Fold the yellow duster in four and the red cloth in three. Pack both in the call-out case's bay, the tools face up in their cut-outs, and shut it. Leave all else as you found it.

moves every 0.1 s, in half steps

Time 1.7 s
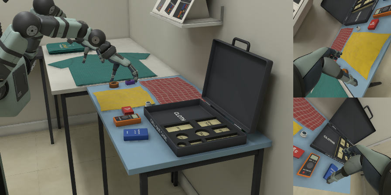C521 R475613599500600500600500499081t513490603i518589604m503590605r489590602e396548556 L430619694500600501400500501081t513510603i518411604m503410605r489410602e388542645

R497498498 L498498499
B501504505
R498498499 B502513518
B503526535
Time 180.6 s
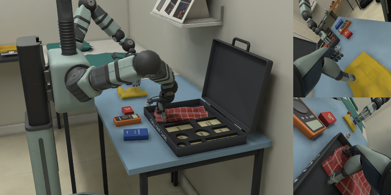C521 R514663612503600502478498598081t512488603i518590604m504590606r490590602e499578531 L480647687500600501469499595066t513500605i518422605m503421605r490421602e425550707

R501498487500494500500i500499501
R501498487500494500500i500499500
R500500488500492500500
R500500488500492500500
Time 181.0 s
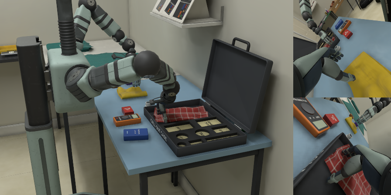C521 R515663610503600503473498596081t512489603i517586605m504589605r490590602e498578530 L480647687500600501469499595066t513500605i518422605m503421605r490421602e425550707

hold
hold
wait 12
R499498497
R500498496
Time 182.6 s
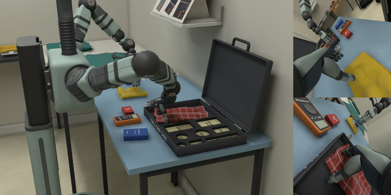C521 R515663609503600503472498596081t512489603i517586605m504589605r490590602e498578530 L480647687500600501469499595066t513500605i518422605m503421605r490421602e425550707

R502500492
R503500490
R503500490
R503500490
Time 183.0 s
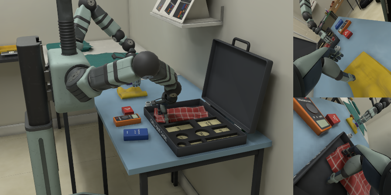C521 R516663608503600503472498596081t512489603i517586605m504589605r490590602e498578529 L480647687500600501469499595066t513500605i518422605m503421605r490421602e425550707

R502498492
R501498494
R500500496
R500500496
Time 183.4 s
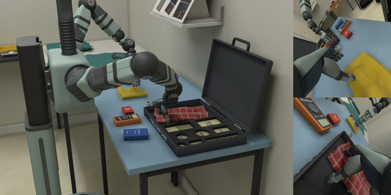C521 R517663606503600503472498596081t512489603i517586605m504589605r490590602e497578528 L480647687500600501469499595066t513500605i518422605m503421605r490421602e425550707

hold
hold
hold
hold
R498484499
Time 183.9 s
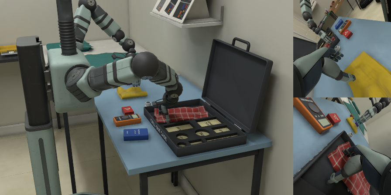C521 R517663606503600502472498596081t512489603i517587605m504589605r490590602e497578528 L480647687500600501469499595066t513500605i518422605m503421605r490421602e425550707

R498466499
R499448495e485488486
R501440487e477484479 L497498501
R505446468
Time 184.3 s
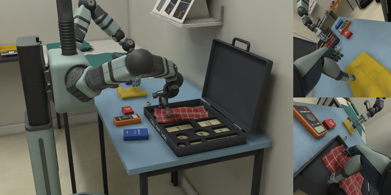C521 R518651604503600503472498596081t512489603i517587605m504589605r490590602e493575524 L479647687500600501469499595066t513500605i518422605m503421605r490421602e425550707

R506456450
R508468440
R508480435
R508484432499504502500
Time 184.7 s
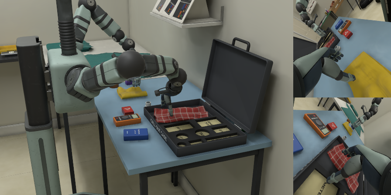C521 R520645590503600503473498596081t512489603i517587605m504589605r490590602e486574516 L480647687500600501469499595066t513500605i518422605m503421605r490421602e425550707

R506486431499508502500
R506490431499510502500
R504492430499512502500
R506494431497514501500
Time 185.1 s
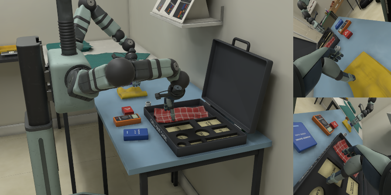C521 R522643575502600502481498598081t512489603i517587605m504589605r490590602e478577507 L480647687500600501469499595066t513500605i518422605m503421605r490421602e425550707

R505494433496516502500e475530468
R504496439498516503500e483538474
R503498448498514503500e487538476
R500498461497510501500e491524488
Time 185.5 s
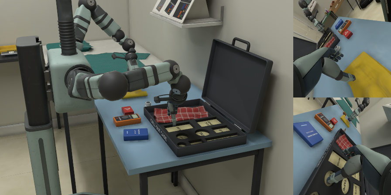C521 R523643562500600501492499600081t512489603i517587605m504589605r490590602e473585500 L480647687500600501469499595066t513500605i518422605m503421605r490421602e425550707

R499498474497506501500e493514491
R498498487
hold
hold
hold
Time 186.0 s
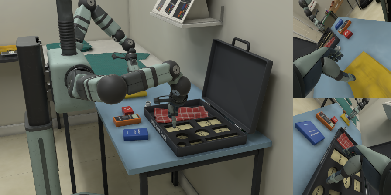C521 R523643559500600500494500600081t512489603i517587605m504589605r490590602e472588499 L480647687500600501469499595066t513500605i518422605m503421605r490421602e425550707

hold
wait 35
L497504501t500498500i500503500m500503500r500502500
L497510501t500496500i500505500m500505500r500504500
L495516501t500496500i500505500m500505500
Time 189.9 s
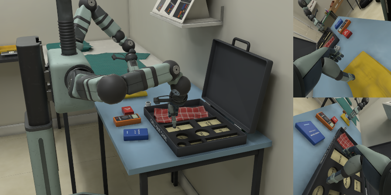C521 R523643559500600500494500600081t512489603i517587605m504589605r490590602e472588499 L479649687500600501469499595060t513498605i518425605m503425605r490424602e426550708

L493520503t500496500i500505500m500505500r500504500
L493522503t500496500r500504500
L495522501t500496500
L495522501t500491500i500506500m500503500
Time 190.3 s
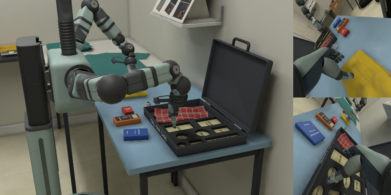C521 R523643559500600500494500600081t512489603i517587605m504589605r490590602e472588499 L479654687500600500469499595052t513493605i518429605m503429605r490428602e428552709

L496522502t499500500i500501500m500501500
L497522501t500501500i500499500
L497522501
L497522501
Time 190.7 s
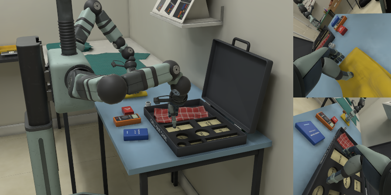C521 R523643559500600500494500600081t512489603i517587605m504589605r490590602e472588499 L478659687500600501469499595050t513492605i518430605m503430605r490428602e431555710

L497522501
L499520502
L499516502
L498512499
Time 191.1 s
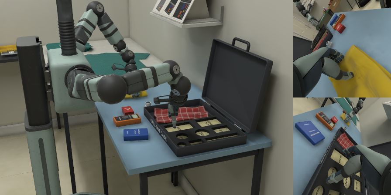C521 R523643559500600500494500600081t512489603i517587605m504589605r490590602e472588499 L478663687500600500469499595050t513492605i518429605m503430605r490428602e434557712

L498508499
L497504501
hold
Lt500499500
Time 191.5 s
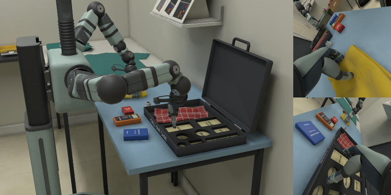C521 R523643559500600500494500600081t512489603i517587605m504589605r490590602e472588499 L478664687500600501469499595051t513492605i518429605m503430605r490428602e435558712

hold
hold
hold
hold
hold
hold
hold
hold
Lt500499499
hold
hold
hold
hold
Lt500500501
Lm501500500
hold
hold
hold
hold
R497498501
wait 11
L497504501
L497506501t499501499
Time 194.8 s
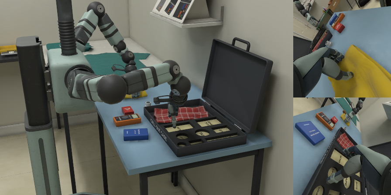C521 R523642559500600500494500600081t512489603i517587605m504589605r490590602e472588499 L478664687500600501469499595050t513492605i518429605m504429605r490428602e435558712

L497506501m499500500
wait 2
Lt500499501
Lt500497501i500502500m500501501r500501500
L498504503t500493501i500505500m500505501r500505500
L497506505t500490500i500508500m500508500r500508500
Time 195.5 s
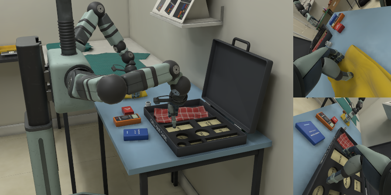C521 R523643559500600500494500600081t512489603i517587605m504589605r490590602e472588499 L478664687500600501469499595048t512492604i518431605m503431605r490430602e435558712

L497506505t500488500i500510500m500511500r500510500
L497506505t500488500m500505500
L497506505i500505500m500505500r500505500
L497508505t501496500i500504500m500504500r500504500
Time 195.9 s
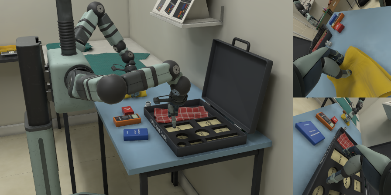C521 R523642559500600500494500600081t512489603i517587605m504589605r490590602e472588499 L478664688500600501469499595031t512484605i517441605m503440605r490440602e435558712

L497508505t501495500
L497508505t501496499i500501500m500501500r500504500
L497508505t501491498i500503499m500501499r500505500
L496508507t501488497i500506498m500502499r500505500
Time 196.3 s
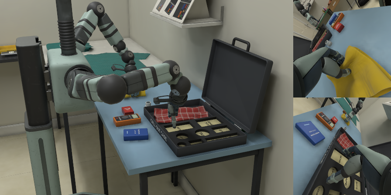C521 R523643559500600500494500600081t512489603i517587605m504589605r490590602e472588499 L478664689500600501469499595025t512481604i517443605m503443605r490444603e435558712

Li500505499
L495506504t501492499
L495506504
L494506506t501495499i500504499m500502500r500501500
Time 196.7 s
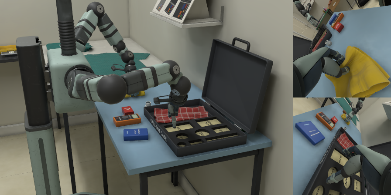C521 R523643559500600500494500600081t512489603i517587605m504589605r490590602e472588499 L478664690500600501469499595018t513474603i517445605m503444604r490447603e434558713

Lt501495499i500505499r500502500
hold
Lt500497499i500504499
Lt500499500
Lt500500501i500502500
Lt500501501m500501501
Lr500502499
hold
Lt500501500
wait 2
Li500501500
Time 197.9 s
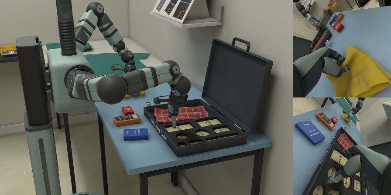C521 R523643559500600500494500600081t512489603i517587605m504589605r490590602e472588499 L478664690500600500469500595017t512475604i518445605m503445605r490450602e434558713

Lt500501501
hold
hold
Lm500501500r500502500
Li500502500
hold
hold
Lt500501500m500501500
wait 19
L497508505t501496499i500504499m500502500
L496508507t501489497i500508498m500504499
Lt502483494i500512496m500506498
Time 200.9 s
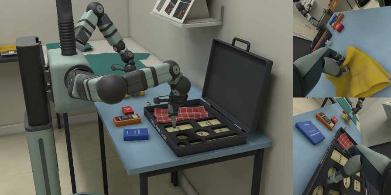C521 R523643559500600500494500600081t512489603i517587605m504589605r490590602e472588499 L478664690500600500469500595015t513474604i518447605m503446605r490451602e434558713

Lt502482494
L496506507i499510497m501505499r500501500
hold
L496506507r500502500
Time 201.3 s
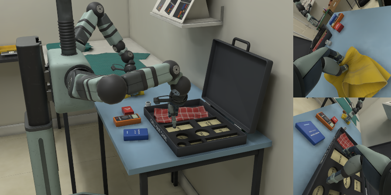C521 R523643559500600500494500600081t512489603i517587605m504589605r490590602e472588499 L478664690500600500469500595006t513468602i517450605m504449604r490451602e434559713

Lt501487495i500510496m500505498r500503500
Li500511496
hold
Lm500505499
hold
hold
Lr500503499
Lt501486495
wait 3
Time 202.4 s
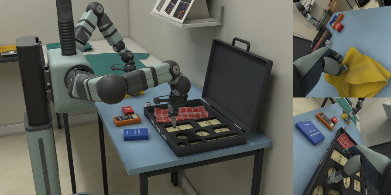C521 R523642559500600500494500600081t512489603i517587605m504589605r490590602e472588499 L477664691500600500469500595005t514468603i517450605m503450605r489453603e434559713

L495500504m500505498
L495494504i500511496
L496484502
L498474499i499511496
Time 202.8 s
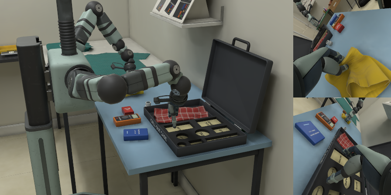C521 R523642559500600500494500600081t512489603i517587605m504589605r490590602e472588499 L477662691500600501469499595004t513468603i518451605m503451604r489454602e432557713

L498470499t501486494e480488498
L498470499
L500470500r500502500
L500470500
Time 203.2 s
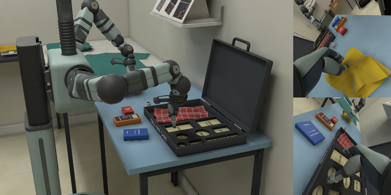C521 R523642559500600500494500600081t512489603i517587605m504589605r490590602e472588499 L477655691500600501469499595004t513468603i517451605m503451604r489454603e428554711

L500472500
L498472499i500511496
L499470497
L499472497t502485494
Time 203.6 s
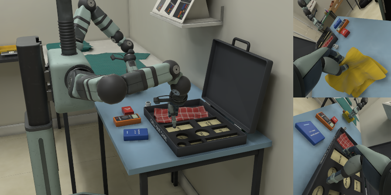C521 R523642559500600500494500600081t512489603i517587605m504589605r490590602e472588499 L478649691500600501469499595004t513468603i518451605m503451604r489455603e424551709

L501472498
L501472498
L501474498m501505498
L501478498m501505499
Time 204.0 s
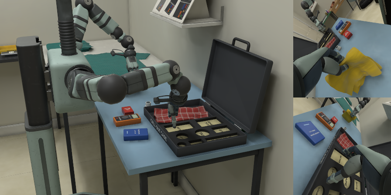C521 R523642559500600500494500600081t512489603i517587605m504589605r490590602e472588499 L478643690500600501469499595004t513468603i518451605m504452604r489455603e421549708

L501482498
L500488500
L497494501i499511496r500502499
hold
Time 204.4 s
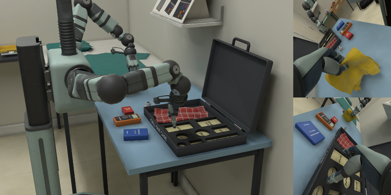C521 R523642559500600500494500600081t512489603i517587605m504589605r490590602e472588499 L478641690500600501469499595003t513467603i517452605m504452605r489455603e420548707

hold
Lt502485494i500511496
hold
Lm500504498
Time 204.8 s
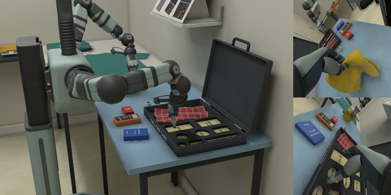C521 R523642559500600500494500600081t512489603i517587605m504589605r490590602e472588499 L478641690500600501469499595002t513467603i518452605m504453605r489455602e420548707

Lt502484494
hold
hold
Lm500505498r500502500
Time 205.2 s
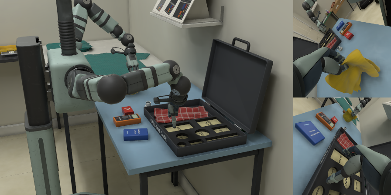C521 R523642559500600500494500600081t512489603i517587605m504589605r490590602e472588499 L478641690500600501469499595002t513467603i518452605m504453605r489455602e420548707

Li499512496
hold
hold
Lt502483493m500505498r501502499
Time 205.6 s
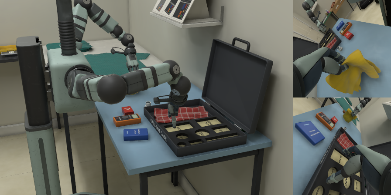C521 R523642559500600500494500600081t512489603i517587605m504589605r490590602e472588499 L478641690500600501469499595002t513468603i519453606m504453605r489456603e420548707

Li498512495
hold
Lm500505498r500502499
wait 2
Lr500502500
hold
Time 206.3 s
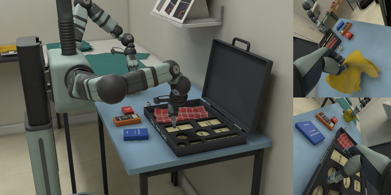C521 R523642559500600500494500600081t512489603i517587605m504589605r490590602e472588499 L478641690500600501469499595002t512468603i517453605m504453605r489457603e420548707

hold
hold
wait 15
L508492495
L515486490
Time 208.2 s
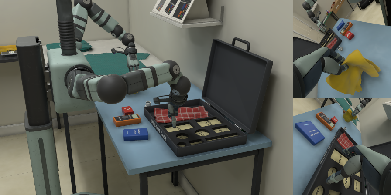C521 R523642559500600500494500600081t512489603i517587605m504589605r490590602e472588499 L480640689500600501469499595002t512468603i517453605m504453605r489457603e420548707

L525478485
L533474480
L537474478
L538478476
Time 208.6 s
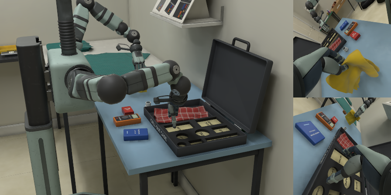C521 R523643559500600500494500600081t512489603i517587605m504589605r490590602e472588499 L487635685500600501469499595002t512468603i517453605m504453605r489457603e423547705

L540484475498500499500
L540490475
L541494474499500497500
L543496475500500496500
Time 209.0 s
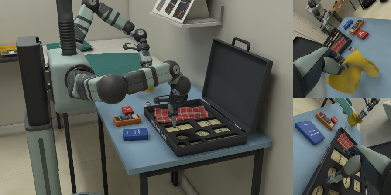C521 R523643559500600500494500600081t512489603i517587605m504589605r490590602e472588499 L497633679501600500469500595002t512468603i517453605m504453605r489457603e430549704

L543496475503500495500
L541496474
L540496473500500496500
L540496473500500493500
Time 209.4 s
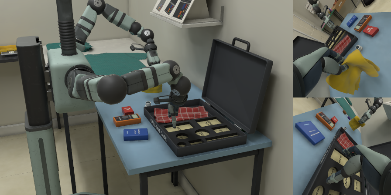C521 R523643559500600500494500600081t512489603i517587605m504589605r490590602e472588499 L507632672504600502469500595002t512468603i517453605m504453605r489457603e437550701

L538498471501500494500
L536498468
L531498463501500498500
L530500462
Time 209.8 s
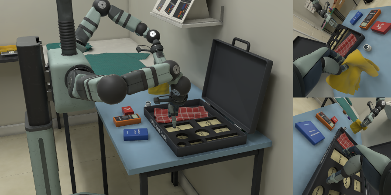C521 R523643559500600500494500600081t512489603i517587605m504589605r490590602e472588499 L515632665506600503469499595002t512468603i517453605m504453605r489457603e444552697

L528502461499498497500
L525502459
L523504458
L523508458
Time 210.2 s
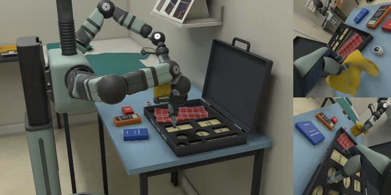C521 R523643559500600500494500600081t512489603i517587605m504589605r490590602e472588499 L522634655507600502469500595002t512468603i517453605m504453605r489457603e450554692

L519510456
L517512456
L513518459499500502500
L512524461
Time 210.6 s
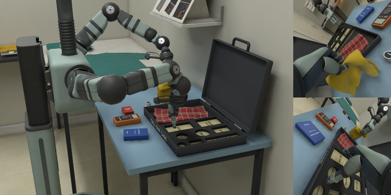C521 R523643559500600500494500600081t512489603i517587605m504589605r490590602e472588499 L526637645505600502469500595002t512468603i517453605m504453605r489457603e456557687

L511528462498500503500
L510530464498500503500
L510532464
L511530462500500500500
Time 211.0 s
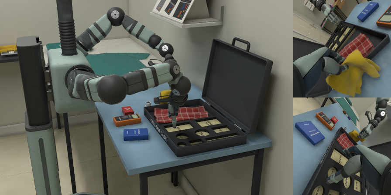C521 R523643559500600500494500600081t512489603i517587605m504589605r490590602e472588499 L529645637503600501469500595002t512468603i517453605m504453605r489457603e462562682

L511528462
L509530461
L511528462
L511528462500500500500
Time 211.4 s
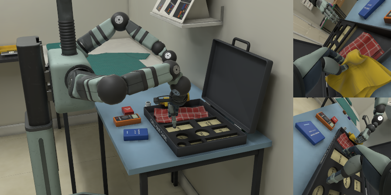C521 R523643559500600500494500600081t512489603i517587605m504589605r490590602e472588499 L532651628503600501469500595002t512468603i517453605m504454605r489457603e467567677

L510528460
L511524458
L511522458
L511522458
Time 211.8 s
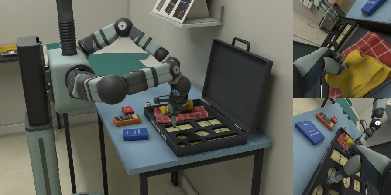C521 R523643559500600500494500600081t512489603i517587605m504589605r490590602e472588499 L535657618503600501469500595002t512468603i517453605m504454605r489457603e472573670

L510520464
L509518470
L505514480
L503512488t503482493
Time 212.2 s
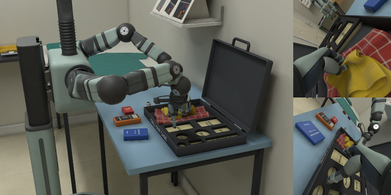C521 R523643559500600500494500600081t512489603i517587605m504589605r490590602e472588499 L537661612503600501469500595002t512468603i517453605m504454605r489457603e474578665

L499508495
hold
Li500513495m500505498
Lr501502499
hold
Lr500503499
hold
hold
Lr501502499
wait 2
